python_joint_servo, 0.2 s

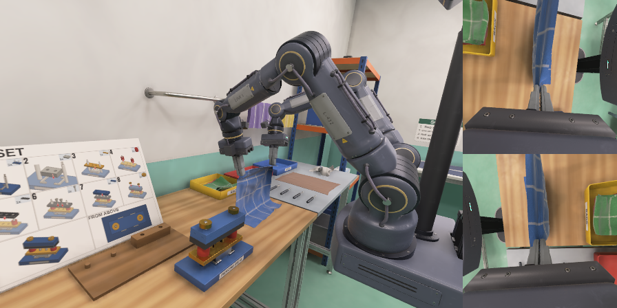R joints -12 39 1 83 -3 69 -73, 490 -79 179, -17 26 -95, 99 1 -17, 1. L joints 6 35 14 84 -12 72 -75, 490 158 178, -17 -26 -95, -98 -1 18, 2. Torso joints 512. Base. Camera 45 832 406, 58 -79 -20, -79 -60 9
right.servo_j([-0.211, 0.672, 0.016, 1.454, -0.057, 1.197, -1.279])
right.gripper.move(0.001)
left.servo_j([0.101, 0.618, 0.251, 1.474, -0.216, 1.249, -1.305])
left.gripper.move(0.002)
torso.move(0.512)
base.move(0.000, 0.000, 0.000)

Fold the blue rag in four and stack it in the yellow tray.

right.servo_j([-0.189, 0.747, 0.012, 1.397, -0.068, 1.164, -1.303])
right.gripper.move(0.000)
left.servo_j([0.102, 0.693, 0.238, 1.422, -0.240, 1.212, -1.316])
left.gripper.move(0.000)
